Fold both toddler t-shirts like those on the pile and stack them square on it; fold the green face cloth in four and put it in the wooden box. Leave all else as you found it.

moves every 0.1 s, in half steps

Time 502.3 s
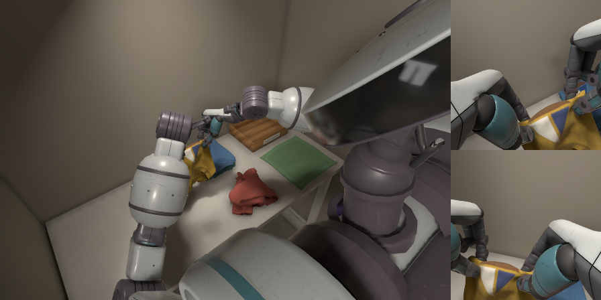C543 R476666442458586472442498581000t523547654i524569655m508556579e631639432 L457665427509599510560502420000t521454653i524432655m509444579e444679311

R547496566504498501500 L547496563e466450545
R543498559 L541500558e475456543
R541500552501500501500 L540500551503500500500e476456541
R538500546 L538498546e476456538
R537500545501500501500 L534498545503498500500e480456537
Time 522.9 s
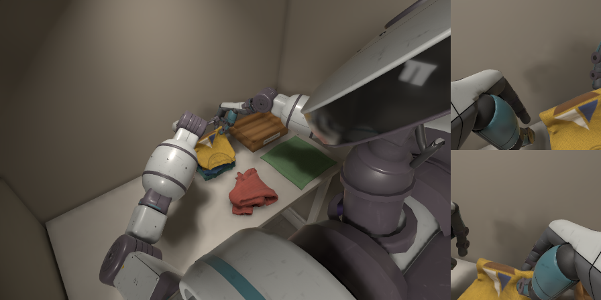C543 R490689490455586479440488579001t522543653i524575655m509554589e628657422 L458689467504598519561512422001t522457653i524425655m509446591e440665328

R514480486m500500502 L486480466i500498500
R504496496t500497500i500502500m500500503 Lt500504500
Rt500496500i499503500
Rm500500502
Rm500500501
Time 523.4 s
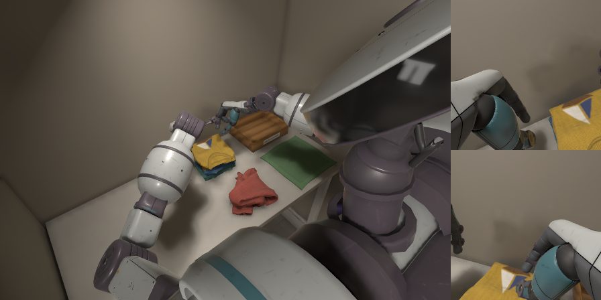C543 R491688489455586478440489579006t521540653i523577655m509554592e631655421 L457687464504598518561512422006t521461653i524423655m509446593e437666325

hold
L500498497
R501500499
Rt500499501
R500500500
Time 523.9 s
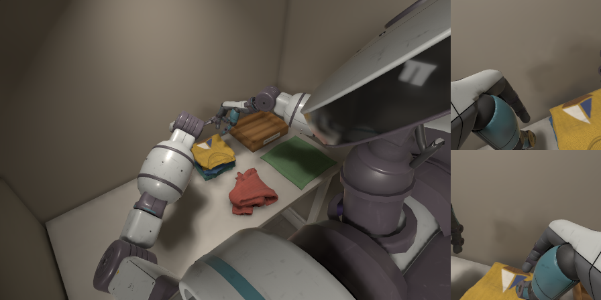C543 R491687488455586478440489579007t521538653i523578655m509554593e631655421 L457687464504598518561512422006t521461653i524423655m509446593e437665325

hold
hold
R513518521500498497500
R524536544500496494500
R530548555501496493500
R527546549500494492500
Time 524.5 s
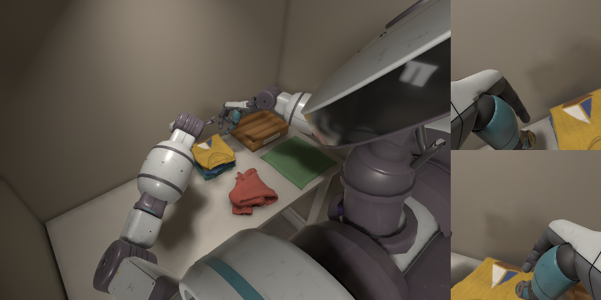C543 R495693495458588477438490578007t521538654i523578655m509554593e629655423 L457687464504598518561512422006t521461653i524423655m509446593e437665325

R521544541501494490500
R516540535503496492500
R509542525501496493500
R504540518501496493500
R500542511
